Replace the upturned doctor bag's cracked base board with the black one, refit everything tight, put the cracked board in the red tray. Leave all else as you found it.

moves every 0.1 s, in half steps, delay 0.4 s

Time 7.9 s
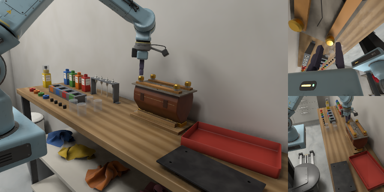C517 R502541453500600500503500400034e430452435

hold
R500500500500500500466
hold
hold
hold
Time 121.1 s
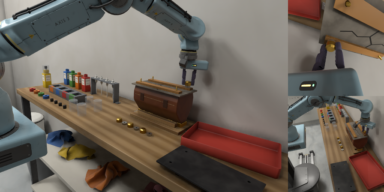C517 R545546442500600500400500505023e478474400

R513498486501402498500e514514478
R514498489501400498500e522526466
R513498490501410498500e526534461
R510498493501446498500e518524473
R507498494501482498500
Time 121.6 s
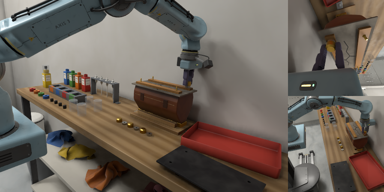C517 R546546440499600500438500422023e481475394

hold
hold
R505498493501504498510
R503498493501514498500
R498498495500546500500e485478513
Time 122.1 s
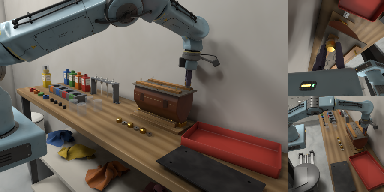C517 R547546439499600500494500400023e485481388

R488500501500578500500e474462534
R487498505500594500500e476466531
R489500504500598500500
R492500508500598500500
R493500512500600500500
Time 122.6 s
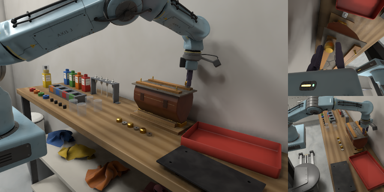C517 R548546437500600500478500402033e484479389

R494500513499600502500
R497500512499604502500
R498500514498604499500
R503500514498606499500
R505500513499606502500
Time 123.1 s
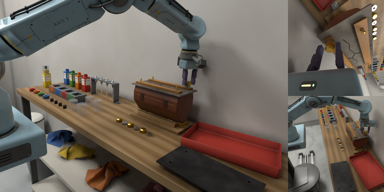C517 R545545439500600500409500458033e479473396

R509500510499608502500
R510500511500610500500
R511502509500610500500e500514520
R513502506499610502500
R514502502499612502500
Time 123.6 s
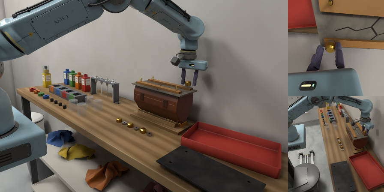C517 R545545443500600500410500543033e477473404

R515500500500612500500
R513500495500612500500
R511500490499610502500
R508500491499600502500
R503500493500560500500
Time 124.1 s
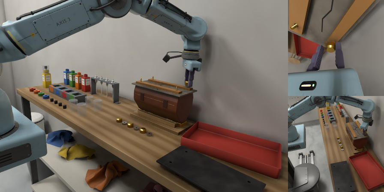C517 R548545445500600500502500600033e476477410

R502500496500520500500
hold
hold
R498500499500496500466
R497500501500486500500
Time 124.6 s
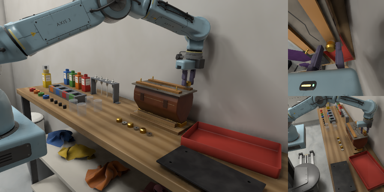C517 R551545443500600500579500561033e476479414

R495500502500448500500
R489498504500408500500
R488498503500390500500
R486498503501388498500
R486498498501386498500
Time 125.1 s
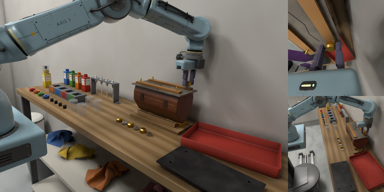C517 R551545443500600500577500563024e476479414

R485498495500386500500
R484498491500386500500e506484467
R485498489500388500500
R489498486499390502500
R489498484499390502500
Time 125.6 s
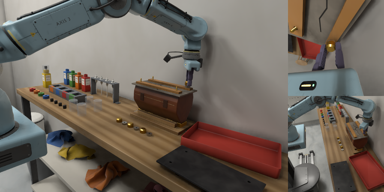C517 R549545445501600500493500600023e476476410

R493498482500392500500
R495498481500394500500
R500498480498394499500
R502498481498394499500
R505498483501396498500
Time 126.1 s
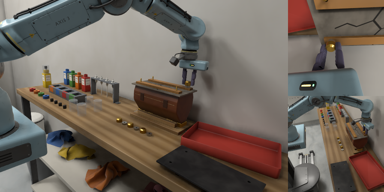C517 R546545443500600500410500543023e477474403

R507498484501398498500
R509498484501402498500
R512498488501402498500e516516474
R514498489501400498500e525528463
R513498490501410498500e527534459
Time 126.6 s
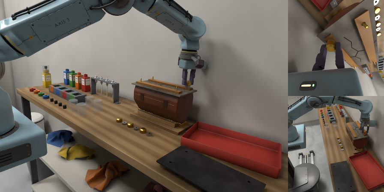C517 R545545441500600500414500448023e479474397

R510498493501446498500e518524473
R507498494e507510488
hold
hold
R505498493501504498510
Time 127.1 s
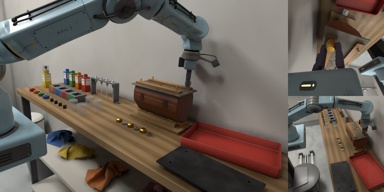C517 R547545439499600500480500402023e484479389

R503498493501514498509
R498498495500546500500e485478513
R489500500500578500500e474462534
R487498505500594500500e476466531
R489498504500598500500
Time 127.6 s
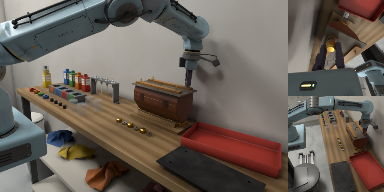C517 R548545438500600500492500400027e485481388

R492500508500598500500
R493500512500598500500
R493500512499600502500
R496500514499604502500
R500500515498606499500
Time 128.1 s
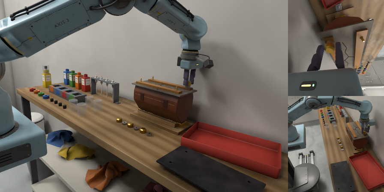C517 R546545438500600500425500434032e480474394

R503500514498606499500
R505500513500604500500
R509502510499606502500
R510502511499610502500
R511500509500612500500e502514520
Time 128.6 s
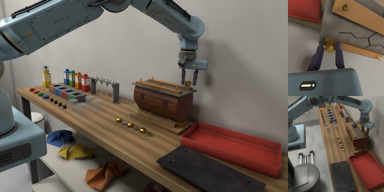C517 R545545442500600500401500516032e477472400

R513500506500612500500
R515500500499610502500
R515500500499612502500
R513500495500612500500
R510502491500610500500
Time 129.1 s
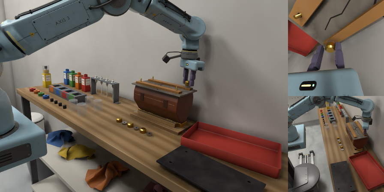C517 R547545445500600500471500596032e476475408

R507502490499600502500
R503500493499562502500
hold
hold
hold
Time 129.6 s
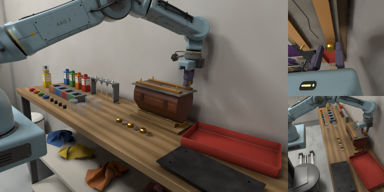C517 R551545444500600500568500573032e476478413

R499500497500494500467
R498500499500484500500
R495500502500446500500
R491500505501408498500
R488500503501390498500
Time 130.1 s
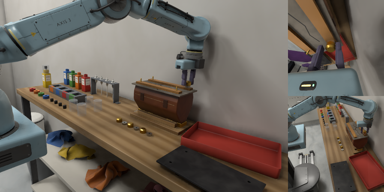C517 R551545443500600500580500560032e476479414

R487500501500386500500
R486498498500386500500
R486498496500386500500
R486498492500386500500
R487498490500386500500e506486466
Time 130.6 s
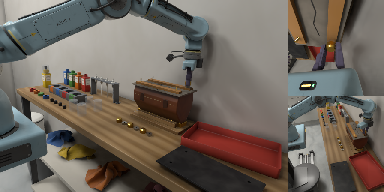C517 R549545444500600500524500597023e476477411

R489498486500388500500
R491498485500390500500
R494498484500392500500
R496498483500390500500
R499498482501390498500
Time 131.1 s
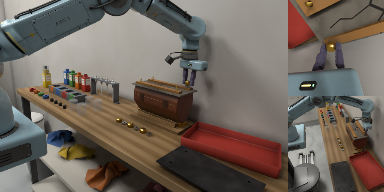C517 R546545444500600500428500569023e477474405

R502498481501394498500
R505498483500398500500
R506496485500398500500
R508496486501400498500
R509494489501398498500e517518470
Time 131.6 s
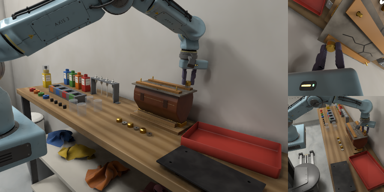C517 R545545441500600500403500475023e478473399

R513494490498394499500e525534458
R512494492500410500500e528536462
R509494495501450498500e515520476
hold
hold
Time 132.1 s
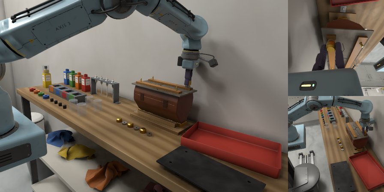C517 R547545439500600500463500407023e481476393

hold
hold
hold
R499498502
hold
R499500502
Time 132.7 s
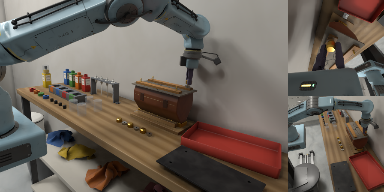C517 R548544438500600500494500400023e485481388

R499500502
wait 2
R500490500
R499480497
R491466490500506500500
R479456478500512500500
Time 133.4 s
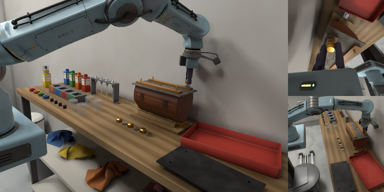C517 R548544439500600500494500400023e485481388

R459464460500516500500
R442482442500520500500
R434496432499520502500e462440418
R427500427499520502500e457444418
R428504425500522500500
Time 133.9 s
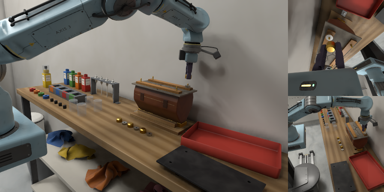C517 R547539437500600500491500400023e482475385

R427512427500524500500
R438536438499524502500
R451564452499524502500
R470584469500524500500
R486596487500524500500e529532493
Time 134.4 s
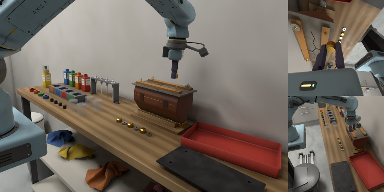C517 R528535418501600500471500404023e471459365

R496602498500522500500e542546503
R499604502500520500500
R497600501501520498500
R499600502501520498500
R500586500500516500500
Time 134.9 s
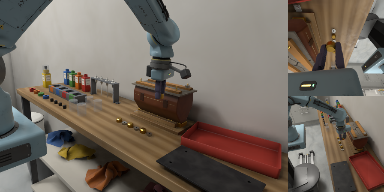C517 R516553407500600500450500413023e469458358

R500566500500512500500
R498546499501508498500
R500532500
R500520500500500500500e509516500
Re504510495
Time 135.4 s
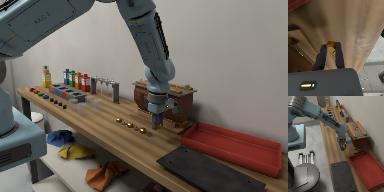C517 R516580407500600500435500424023e480471362

hold
hold
R499500502500500500510
R500500500500500500508
hold
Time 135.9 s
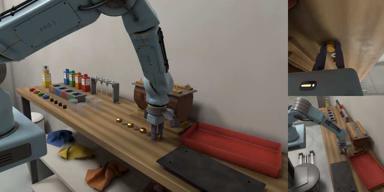C517 R516588407500600500433500426023e483476363

hold
hold
R498486499
R497468497
R495440498500514500500
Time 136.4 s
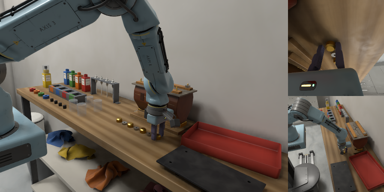C517 R516588407500600500433500426031e483476363

R496418500500532500500
R496400505500544500500
R495392507500550500500
R497388507500550500500e448436499
R497390507499550502500
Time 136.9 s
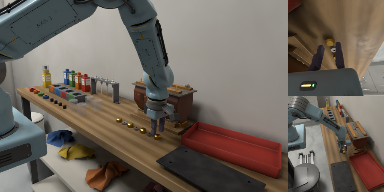C517 R515584407500600500432500427031e480471362

R508394517499556502500
R522404536500560500500
R543426556500562500500
R560456572500560500500
R573480587499556502500
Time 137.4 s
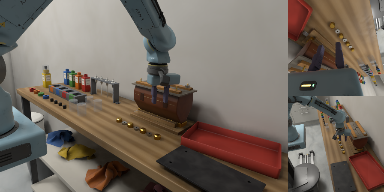C517 R514552408500600500406500467031e466453362

R577496588499552502500e554564576
R575504583500548500500
R570508574501544498500
R559516565501544498500
R543538547500542500500
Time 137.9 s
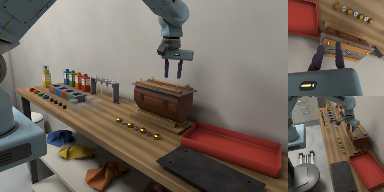C517 R527535424500600500403500523031e467454377

R526552525500532500500
R516552507500518500500
R510538498
R503518497
hold
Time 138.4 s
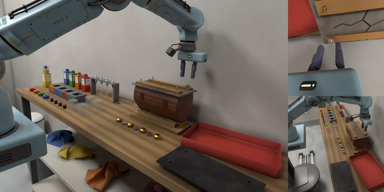C517 R544539443500600500421500562031e478472397

hold
hold
hold
hold
R500500500501500498468
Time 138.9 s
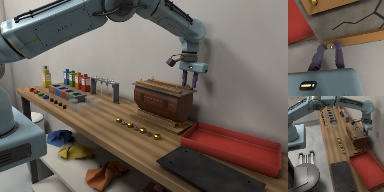C517 R546547444500600500426500568031e481478398

hold
R498500499500500500500
hold
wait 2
R500488500
R500464500
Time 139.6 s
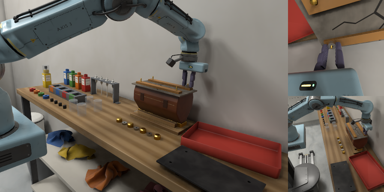C517 R546547444501600500426500568020e481477398

R494448493500490500500
R485446480500476500500
R473458457500464500500e480450450
R456476431500456500500e473438423
R446492413500452500500e466434413
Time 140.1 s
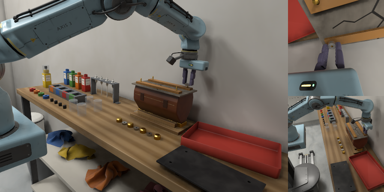C517 R546544444500600500426500567019e480476398

R442498409500452500500
R442504409500452500500
R442512407499448502500
R449532417499444502500
R461558435500442500500
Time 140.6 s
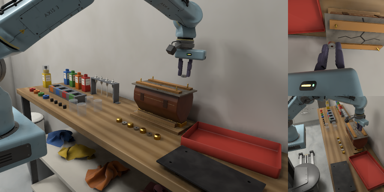C517 R537535430501600500408501539019e473462383

R474584454500442500500e516522453
R489596475500448500500e536542468
R499602488500452500500
R502602495500454500500
R502604496500454500500
